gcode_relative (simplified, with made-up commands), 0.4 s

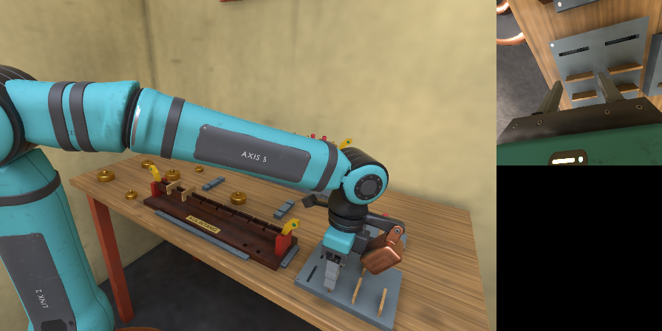R 527 -204 53, 0 0 -100, 91 41 0, 66. Base. Camera 147 -459 479, 48 78 -41, 85 -52 1

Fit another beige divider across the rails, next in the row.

G91 G1 X-0.4 Y-0.4 Z-14.3
